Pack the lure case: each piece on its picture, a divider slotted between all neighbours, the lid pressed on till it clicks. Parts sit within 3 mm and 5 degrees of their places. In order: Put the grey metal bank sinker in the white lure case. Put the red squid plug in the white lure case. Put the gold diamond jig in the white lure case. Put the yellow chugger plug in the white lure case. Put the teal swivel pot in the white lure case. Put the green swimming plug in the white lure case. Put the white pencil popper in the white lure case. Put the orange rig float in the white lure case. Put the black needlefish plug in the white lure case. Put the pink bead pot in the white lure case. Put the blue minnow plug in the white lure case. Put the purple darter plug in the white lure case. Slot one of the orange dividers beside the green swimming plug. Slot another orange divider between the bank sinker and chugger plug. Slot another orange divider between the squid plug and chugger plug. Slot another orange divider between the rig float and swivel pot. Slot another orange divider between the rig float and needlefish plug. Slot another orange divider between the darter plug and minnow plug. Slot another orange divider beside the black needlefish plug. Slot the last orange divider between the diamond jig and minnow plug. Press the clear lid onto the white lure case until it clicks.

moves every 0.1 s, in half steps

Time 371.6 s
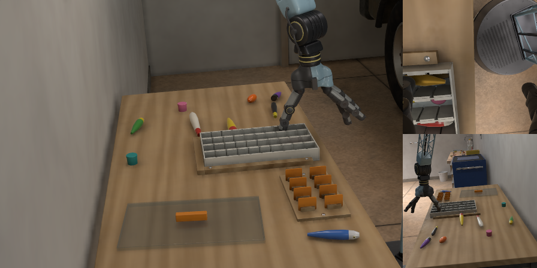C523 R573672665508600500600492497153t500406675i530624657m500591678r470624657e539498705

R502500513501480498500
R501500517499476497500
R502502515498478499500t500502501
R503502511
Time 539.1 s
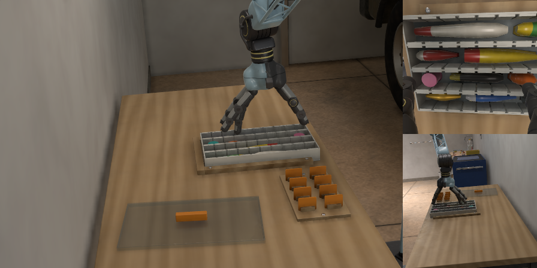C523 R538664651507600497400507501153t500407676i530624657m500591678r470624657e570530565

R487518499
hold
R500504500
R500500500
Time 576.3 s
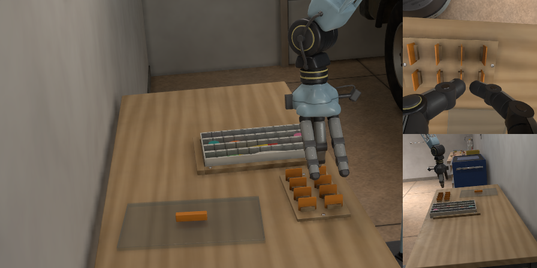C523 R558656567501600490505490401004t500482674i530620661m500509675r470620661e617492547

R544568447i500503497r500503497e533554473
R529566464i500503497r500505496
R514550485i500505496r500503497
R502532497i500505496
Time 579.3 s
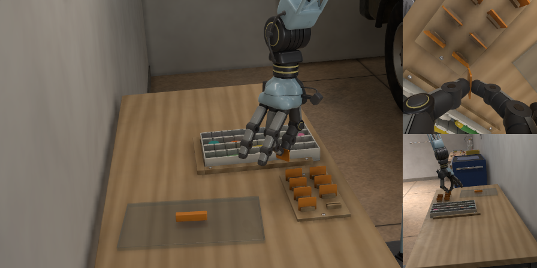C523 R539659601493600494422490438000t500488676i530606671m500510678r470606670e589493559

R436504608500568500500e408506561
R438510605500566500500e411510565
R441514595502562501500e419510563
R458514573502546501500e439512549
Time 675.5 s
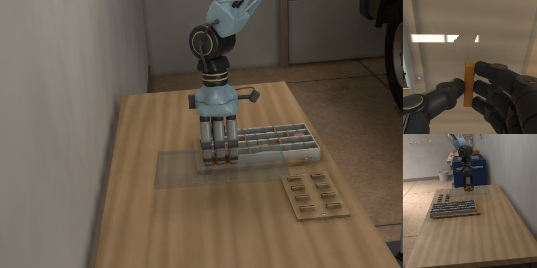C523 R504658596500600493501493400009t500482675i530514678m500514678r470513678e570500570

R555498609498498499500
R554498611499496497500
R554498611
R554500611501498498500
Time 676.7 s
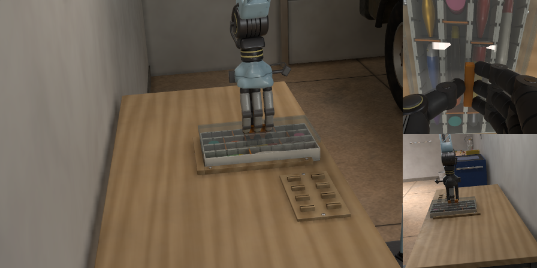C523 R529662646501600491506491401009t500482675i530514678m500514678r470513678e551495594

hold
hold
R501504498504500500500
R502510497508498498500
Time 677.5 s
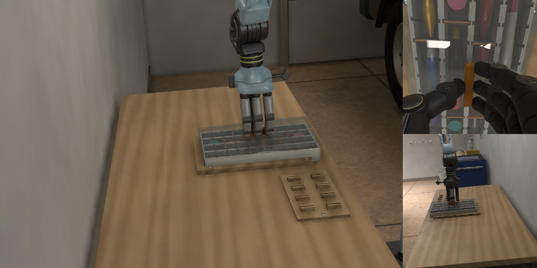C523 R529665646502600496507496400009t500482675i530514678m500514678r470513678e552498591

R503504499
hold
R501502503497500501500
R501504503496500502500
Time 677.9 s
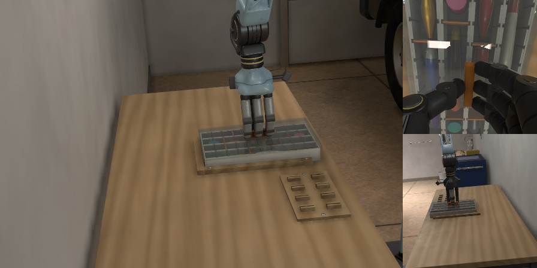C523 R529665646502600495507495400009t500482675i530514678m500514678r470513678e551498591

R501506503494500501500
R502506501494500501500
hold
R502502501
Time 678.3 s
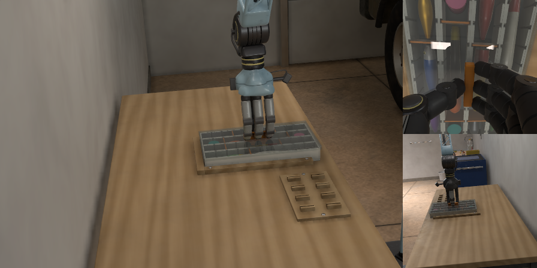C523 R529667646501600493507493400009t500482675i530514678m500514678r470513678e550499593

hold
R500500500
hold
hold
R500506500
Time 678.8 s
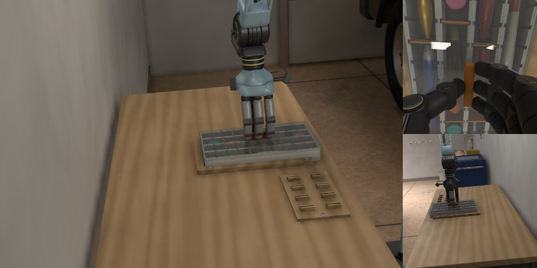C523 R529667646501600493507493400009t500482675i530514678m500514678r470513678e550500593

R500512500
R500516500
R500522500
R501526498
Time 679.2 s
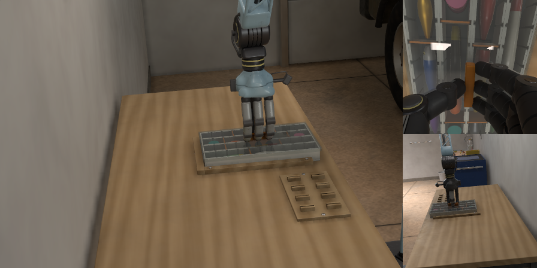C523 R529668646501600493507493400008t500483674i530514678m500514678r470514678e549501593

R501528498
hold
R501526498498500499500
R501518498
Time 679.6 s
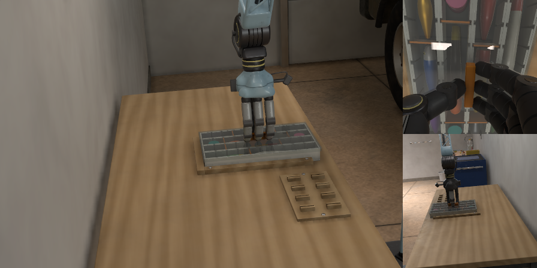C523 R529668646500600494506494400008t500483674i530514678m500514678r470514678e550501593

R501508498
R501500498
R500494500
R500492500
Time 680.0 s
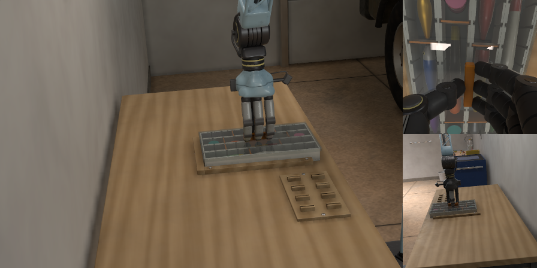C523 R529667646501600493507493400009t500482675i530514678m500514678r470514678e550500593

R500492500
hold
R500492500
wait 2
R502494501t500515494i500492497m500492497r500492497
R502498501t500506498i500497499m500497499r500497499
Rt500499500i500501500m500501500r500501500
R502496501i500500499m500500499r500500499
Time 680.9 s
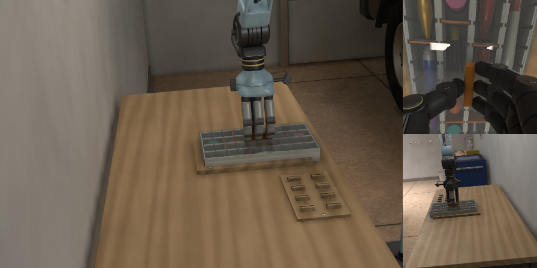C523 R529667646501600493507493400011t500481676i530515678m500515678r470515678e549500594

R502488501i500500499m500500499r500500499
R500474500m500500499e510480495
R500450500t500499499i500502500m500502500r500502500
R500430500t500494500i500507501m500507501r500507501
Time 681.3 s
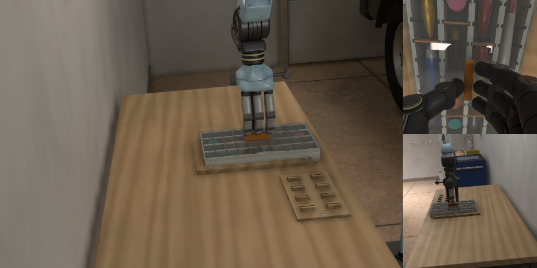C523 R530662646501600493507493400012t500480675i530515678m500515678r470515678e551495593

R499414502t500490500i500510500m500510500r500511500
R500410500t500488501i500512500m500512500r500512500
R500412500t500487501i500512500m500512500r500512500e542424500
R501420498t500487500i500512500m500512500r500512500
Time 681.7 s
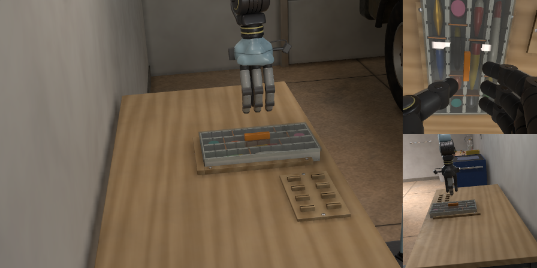C523 R530644646500600493507493400036t500469676i530528678m500528678r470528678e559478594

R500440500t500487500i500512500m500512500r500512500
R499462502i500509500m500509500r500509500
R499484502t500496500
hold
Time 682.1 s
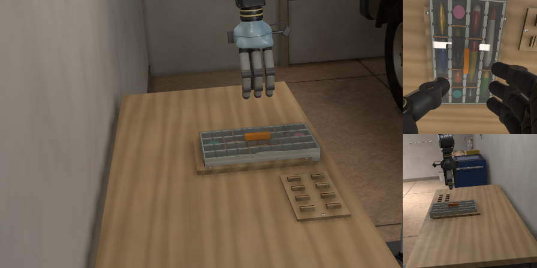C523 R530635646501600493506493400059t500458676i530539678m500539678r470539678e564471595

hold
R500500500
hold
hold
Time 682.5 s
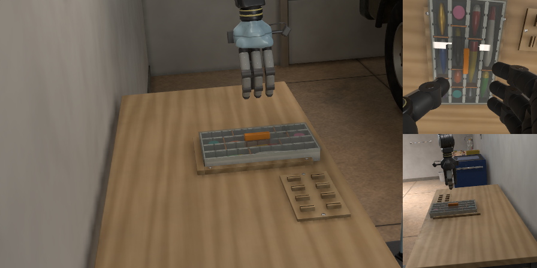C523 R530635646501600493507493400059t500458676i530540678m500540678r470540678e564471595

hold
hold
hold
hold
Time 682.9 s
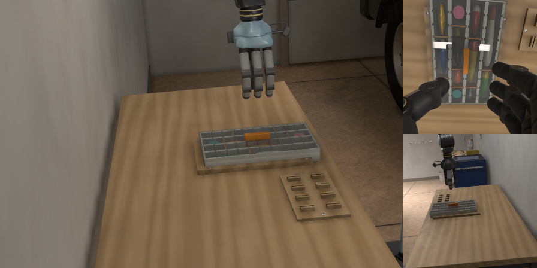C523 R530635646501600493507493400059t500458676i530540678m500540678r470540678e564471595

done
